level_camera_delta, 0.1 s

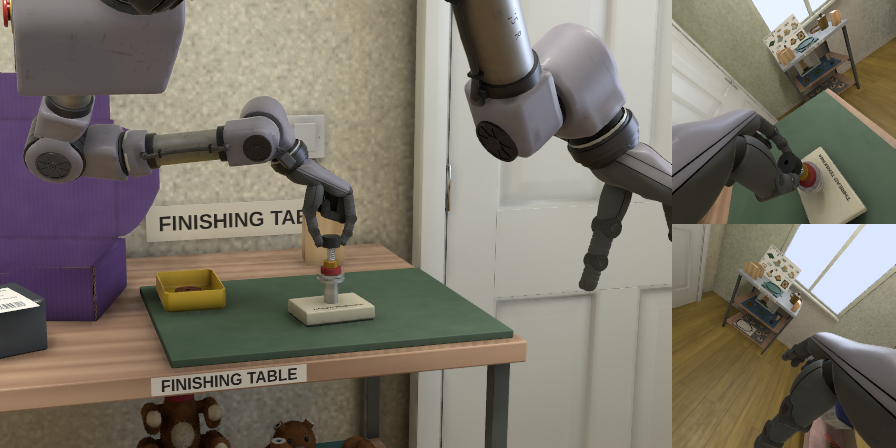R 299 254 997, 0 100 0, 96 0 28, 96, tips 15 -12 123, 26 105 124, 5 106 125, -16 106 122, -40 102 103. L -8 375 1718, 3 100 2, -93 3 -36, 13, tips 16 -27 124, 22 -66 125, 5 -45 63, -12 -42 56, -28 -40 51. Base. Camera 524, 0 20 98, 100 0 0

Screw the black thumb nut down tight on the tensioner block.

R500499500 L501502500500506501487t501482495i498515494m500500500r500500500l500500500 B500500500
